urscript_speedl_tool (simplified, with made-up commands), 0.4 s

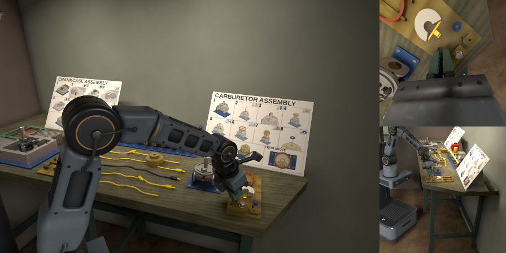R 154 464 617, 34 92 20, 50 0 -86, 6. Base. Camera 514, 1 37 93, 100 -2 0

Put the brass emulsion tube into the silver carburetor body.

speedl(in_tool([0.002, 0.000, -0.005, 0.00, 0.00, 0.00]), a=5)
rq_move(246)
set_base([0.000, 0.000, 0.000])
